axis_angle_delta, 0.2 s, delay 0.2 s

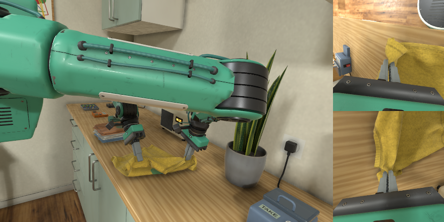R 642 -89 61, 0 27 -96, 0 96 27, 2. L 451 -27 63, 0 -64 -77, 0 77 -64, 4. Camera 135 -647 436, 55 80 -25, 83 -55 8

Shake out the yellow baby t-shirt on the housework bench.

right position: 0.4 -3.5 -0.2; rotation: 0.99 -0.14 0.00 2.8; gripper: 0.0
left position: 0.2 -4.6 0.0; rotation: -0.17 0.98 -0.08 0.1; gripper: 0.2
